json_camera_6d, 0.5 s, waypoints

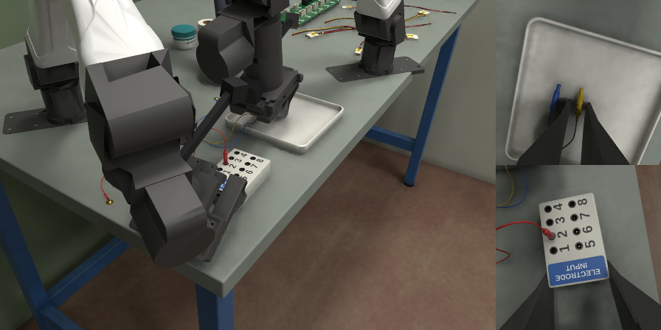R -35 31 586, 27 39 88, 87 29 -39, 60. L 53 -92 757, 9 68 73, 86 31 -40, 18. Camera 1245, 1 -80 -60
{"right": {"position": [-0.035, 0.031, 0.586], "rotation": [0.409, -0.874, 0.262, 0.872, 0.291, -0.393], "gripper": 0.060}, "left": {"position": [0.053, -0.092, 0.757], "rotation": [0.499, -0.662, 0.560, 0.863, 0.314, -0.397], "gripper": 0.018}}

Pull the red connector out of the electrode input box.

{"right": {"position": [-0.035, 0.031, 0.586], "rotation": [0.410, -0.874, 0.262, 0.872, 0.291, -0.393], "gripper": 0.050}, "left": {"position": [0.053, -0.112, 0.738], "rotation": [0.442, -0.622, 0.646, 0.895, 0.261, -0.361], "gripper": 0.018}}
